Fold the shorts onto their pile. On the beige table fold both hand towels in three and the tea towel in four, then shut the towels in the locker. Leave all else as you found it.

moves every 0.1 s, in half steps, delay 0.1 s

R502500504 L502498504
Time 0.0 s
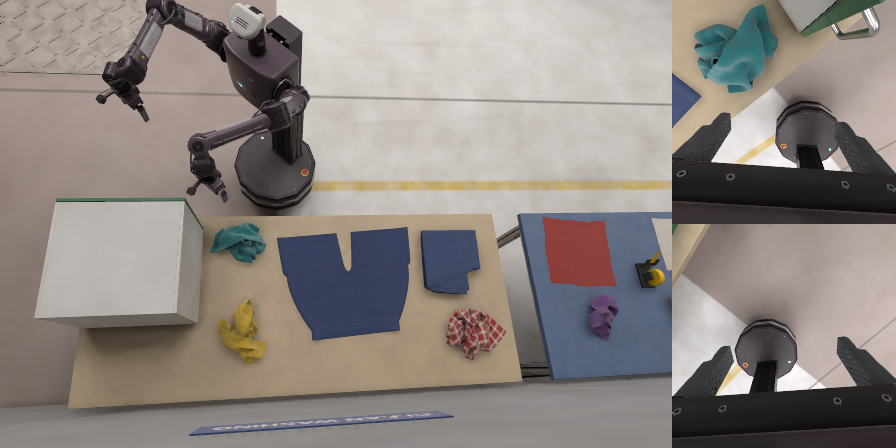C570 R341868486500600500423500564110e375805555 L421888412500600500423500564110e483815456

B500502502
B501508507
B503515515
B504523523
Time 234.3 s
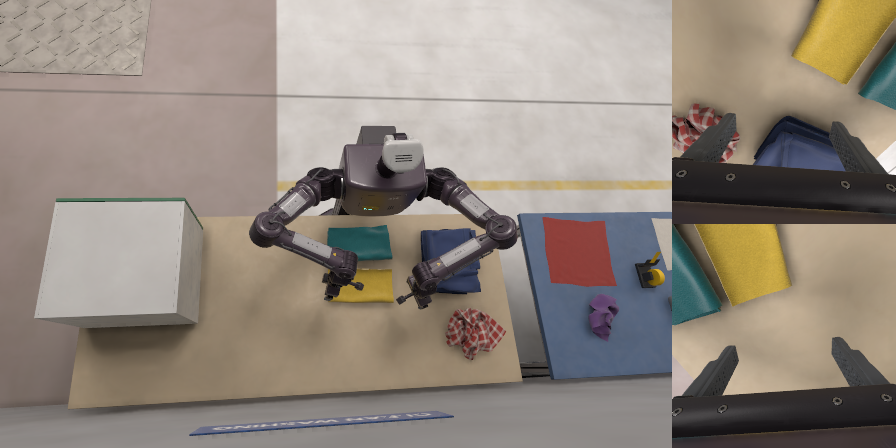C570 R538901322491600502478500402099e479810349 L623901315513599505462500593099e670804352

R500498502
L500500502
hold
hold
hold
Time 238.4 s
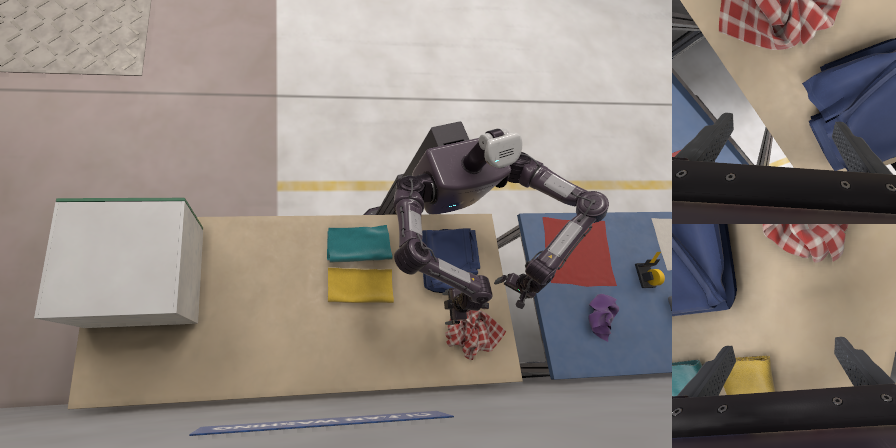C570 R657905300496600500501500400105e595809331 L724904322504600504412502548105e757807379

R539508450500500496500 L503504470494470503500
R542508452500500496500 L503504472494470503500
R542508452498500496500 L501504472494472505500
R538508456498500496500 L500504474496474504500
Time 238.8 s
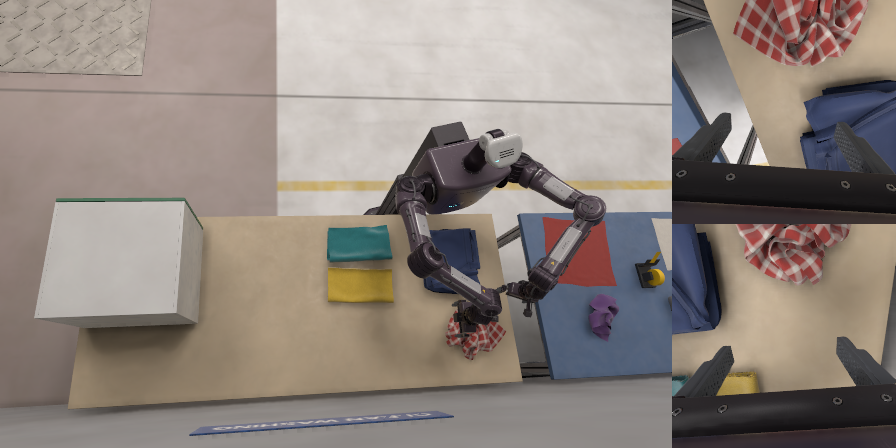C570 R666908289499600501501501400109e606812329 L725905314502600502404501527109e756811377

R524504474 L500502484496484502500
hold
hold
L496498504500500498500
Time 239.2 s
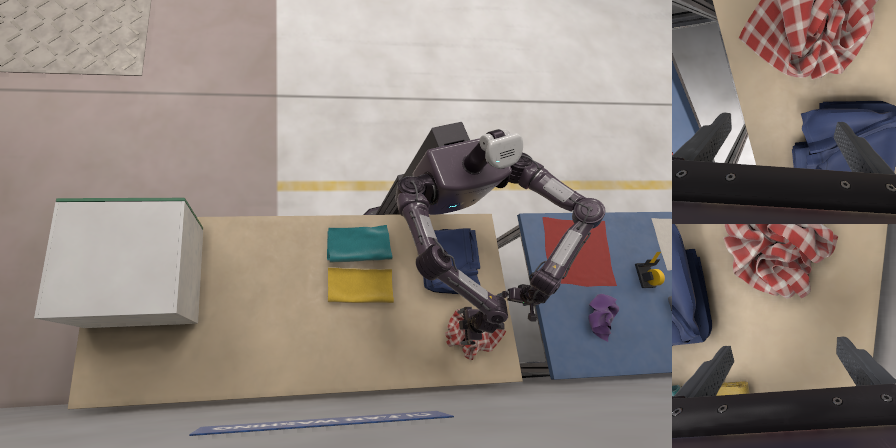C570 R671909284500600500501500400109e614815328 L725906311500600500401500517109e756813376

hold
hold
hold
L500498502
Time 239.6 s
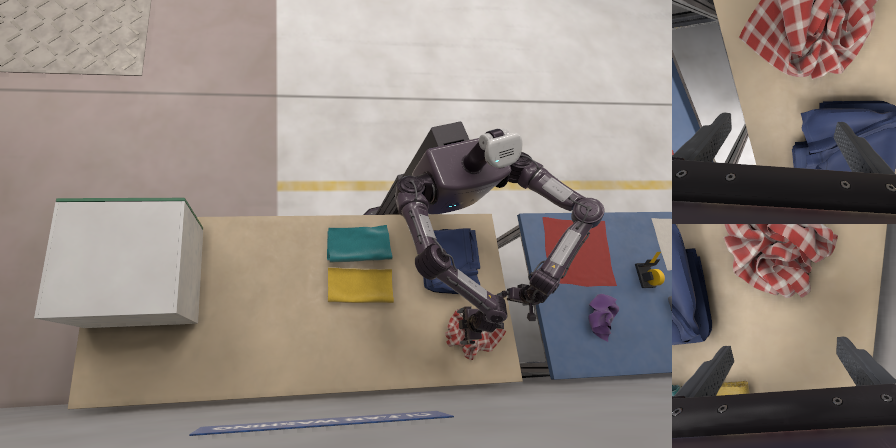C570 R671909284500600500501500400109e613815328 L725906311501600500401501517109e756813375

hold
L498494504
hold
hold
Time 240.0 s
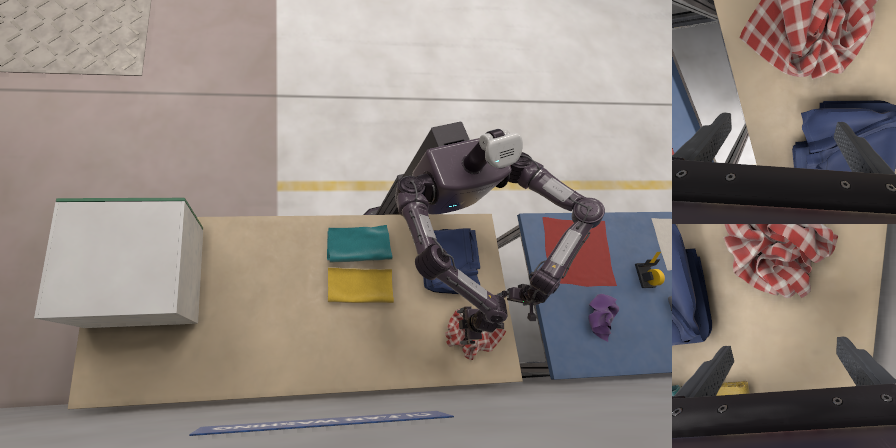C570 R671909284500600500501500400109e613815328 L725906311501600500401501517109e756813375

hold
L516534482492496501489
L534566461486492501477
L542576456482492502500e509546489
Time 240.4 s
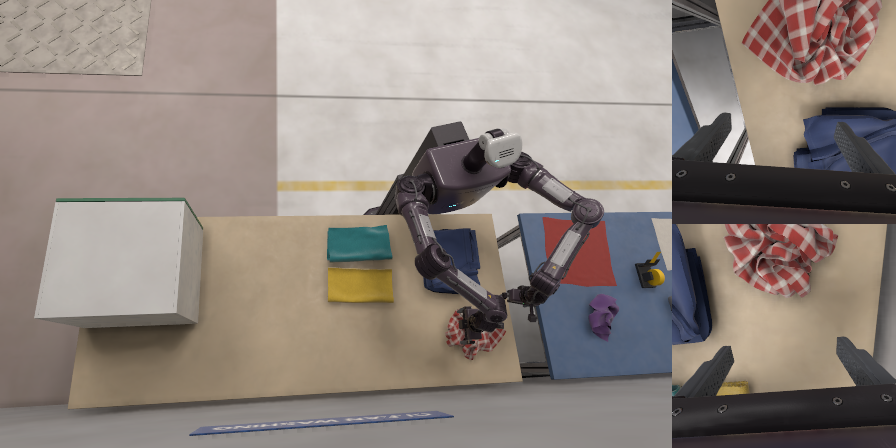C570 R671909284500600500501500400109e613815328 L727911308500600496401501515109e757814375

L538572456480492502464e509544493
L534572461480490502500e509550493
L531568463482490502463e505552491
L525566466482492502500e501548492
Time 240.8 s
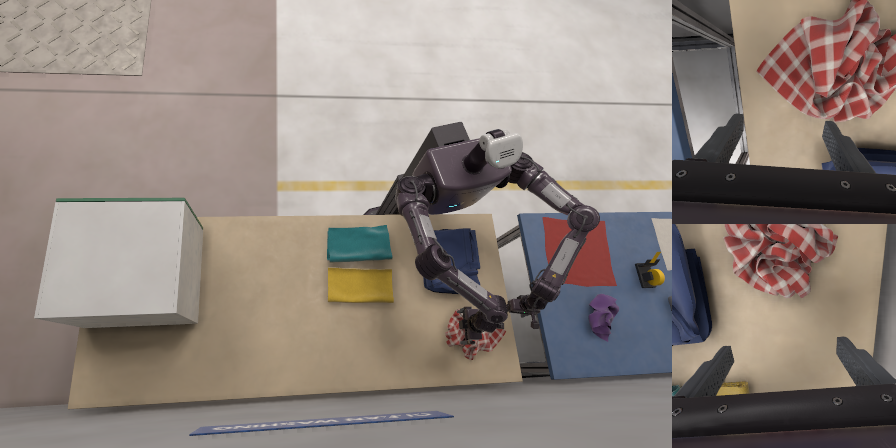C570 R671909284500600500501500400109e613815328 L736927299500599483400501508076e760824374

L521566468480492502480
L517564470480490502500
L515562472482490502497
L511562473486494501500
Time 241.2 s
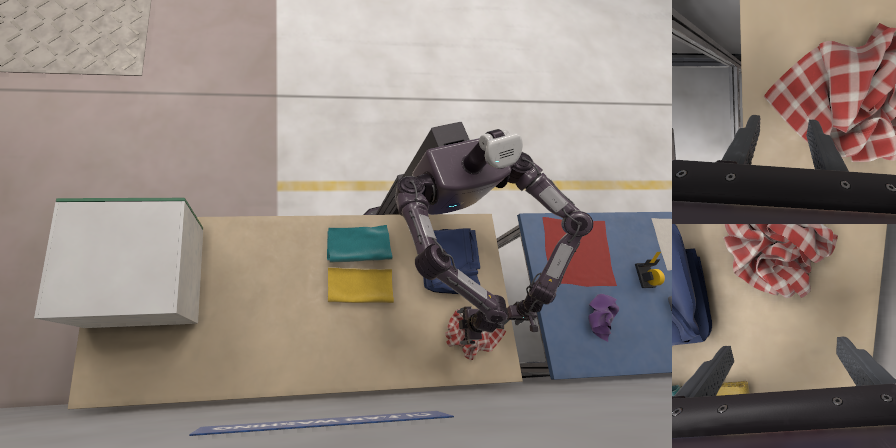C570 R671909284500600500501500400109e613815328 L740942291500596471400500502046e761834373

L506560473
L502558476
L500556480
L499546488
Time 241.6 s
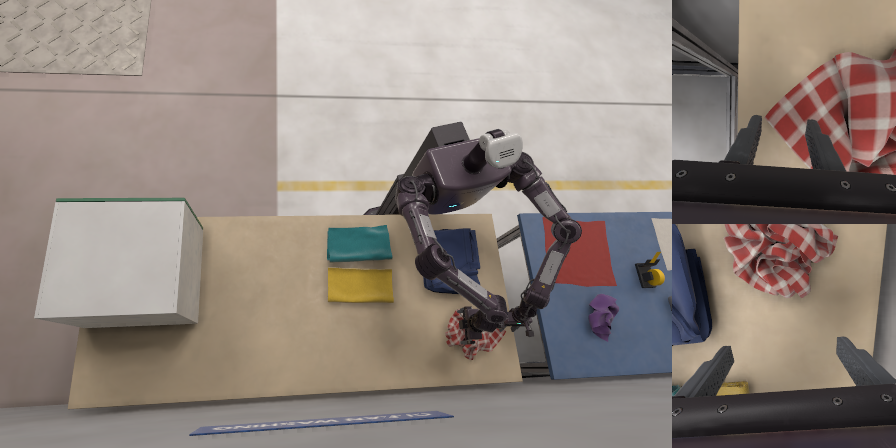C570 R671909284500600500501500400109e613815328 L742955285500594467400500500046e757845370

L497534494
L498526498
L498520502
L498514504
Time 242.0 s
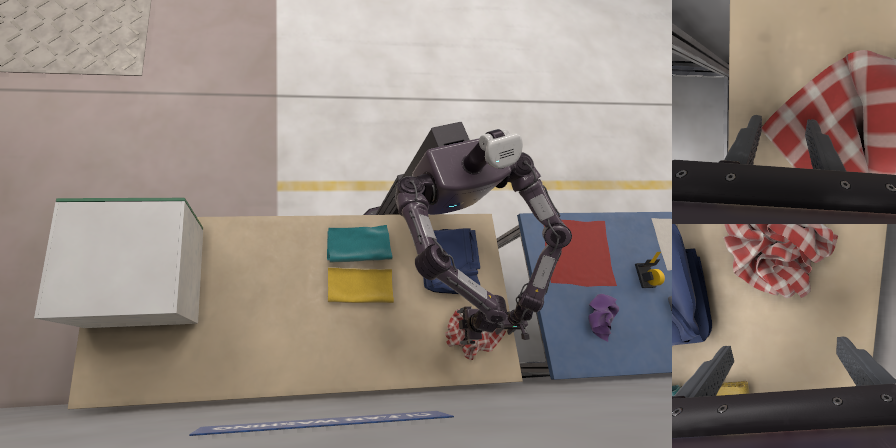C570 R671909284500600500501500400109e613815328 L742963284500594466400500500046e752853368

L500508502
L500502502
hold
hold
L498500504500500500493
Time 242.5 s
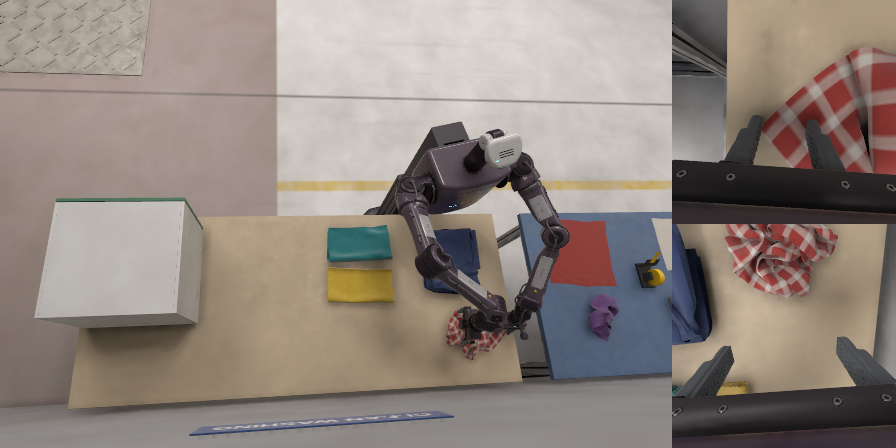C570 R671909284500600500501500400109e613815328 L742965283500594466400500500046e751854368

hold
hold
L498500504500500500504
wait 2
L498500504500500500495
hold
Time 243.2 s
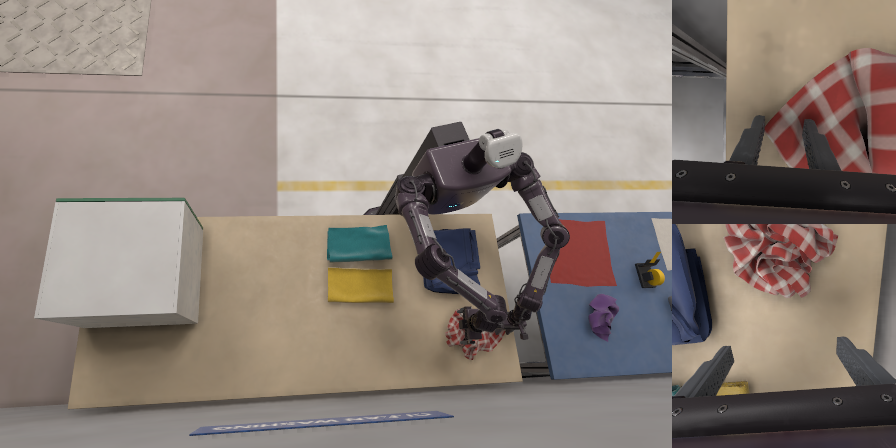C570 R671909284500600500501500400109e613815328 L742965283500594466400500500040e751854368

L496500504500500500493
L496500504500500500490
hold
L498500504500500500504
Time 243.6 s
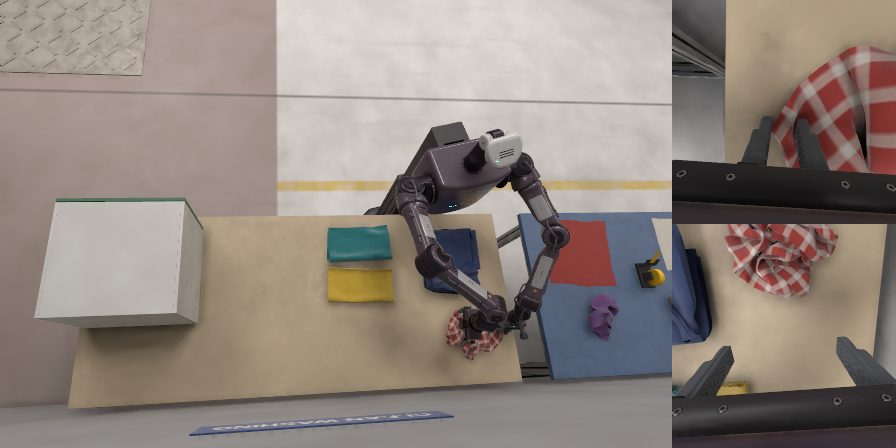C570 R671909284500600500501500400109e613815328 L741965284500594466400500500025e751854368

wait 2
L498500502500500500493
hold
L496500504
hold
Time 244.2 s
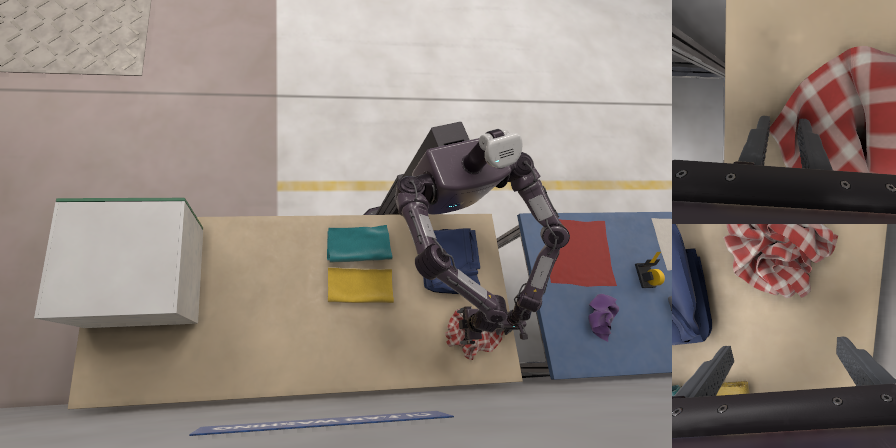C570 R671909284500600500501500400109e613815328 L741965283500594466400500500029e751854368

hold
hold
L498500504500500500494
hold
